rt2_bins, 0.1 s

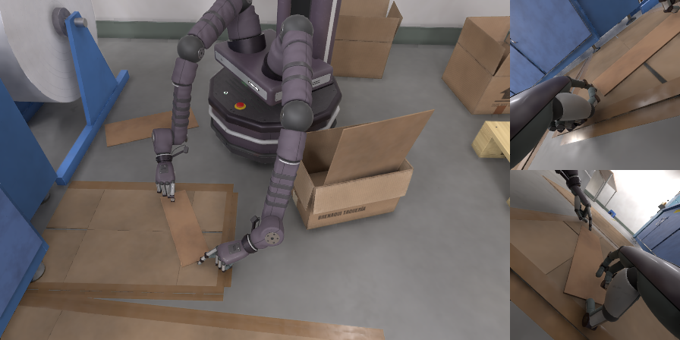R 602 159 10, 10 25 -96, 36 89 27, 27, tips 14 12 122, 15 72 122, 6 35 80, -9 32 71, -22 32 63. L 584 523 -9, 29 -12 -95, -89 33 -31, 0, tips 35 -89 106, 29 -118 140, 6 -31 67, -9 -29 61, -21 -30 57. Camera 822 1099 1081, -39 -59 -71, -84 55 0

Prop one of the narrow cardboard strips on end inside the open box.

0 127 130 128 128 128 128 196 128 128 128 128 128 128 128 128 128 128 128 128 128 128 128 128 128 128 128 128 128 255 128 128 128 128 128 128 128 128 128 128 128 128 128 128 128
